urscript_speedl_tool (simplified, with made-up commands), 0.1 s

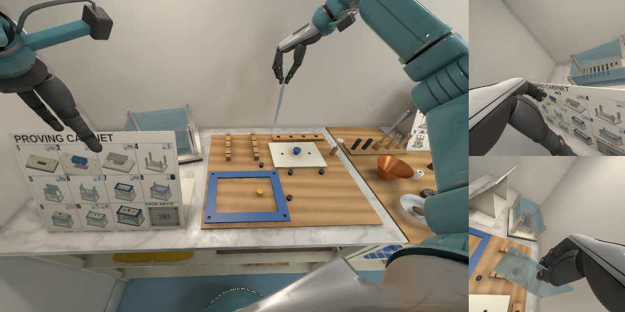R 156 180 512, 0 100 0, -90 0 44, 0, tips 15 40 125, 24 52 126, 7 55 125. L -269 164 216, 0 100 0, 84 0 -55, 96, tips 15 12 123, 21 -106 124, 4 -106 125. Base. Head -22 46. Camera 507, 0 72 70, 100 0 0

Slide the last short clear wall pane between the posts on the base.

right: speedl(in_tool([0.000, 0.000, 0.000, 0.00, 0.00, 0.00]), a=5)
right: rq_move(255)
right: set_thumb([0.000, 0.000, 0.000])
right: set_index([0.000, 0.000, 0.000])
right: set_middle([0.000, 0.000, 0.000])
left: speedl(in_tool([0.000, 0.000, 0.000, 0.00, 0.00, 0.00]), a=5)
left: rq_move(0)
left: set_thumb([0.000, 0.000, 0.000])
left: set_index([0.000, 0.000, 0.000])
left: set_middle([0.000, 0.000, 0.000])
set_base([0.015, 0.017, 0.04])
set_head([0.00, 0.00])
